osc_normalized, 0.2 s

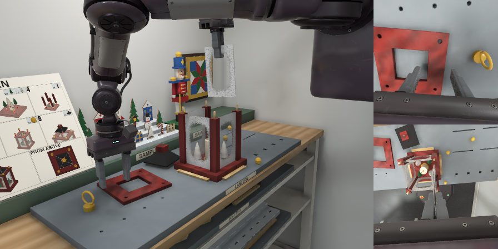R 455 -52 355, -8 0 -100, 0 -100 0, 2. L 544 289 56, 0 0 -100, 15 99 0, 58. Base. Camera -82 719 391, 64 -73 -26, -76 -65 -3

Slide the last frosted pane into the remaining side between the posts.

[0.000, -0.001, -0.031, 0.000, 0.000, 0.000, 1.00, 0.003, -0.003, -0.001, 0.000, 0.000, 0.000, -0.05, 0.000, 0.000, 0.000]
